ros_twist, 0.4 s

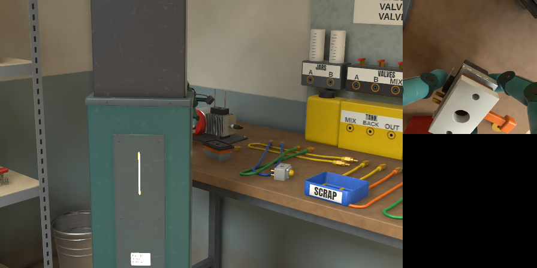R 417 -64 47, 0 0 -100, -75 66 0, 43, tips 0 -37 152, 23 13 151, -23 13 151. Base. Camera -1410 -170 505, 97 2 -24, 3 -100 1

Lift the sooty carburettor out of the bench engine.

twist: {linear: {x: -0.001, y: 0.000, z: -0.063}, angular: {x: 0.00, y: 0.00, z: 0.00}}
gripper: {position: 0.028}
thumb: {thumb_x: 0.000, thumb_y: 0.000, thumb_z: 0.000}
index: {index_x: 0.002, index_y: 0.000, index_z: 0.003}
middle: {middle_x: 0.000, middle_y: 0.000, middle_z: 0.000}
cmd_vel: {linear: {x: 0.000, y: 0.000}, angular: {z: 0.000}}
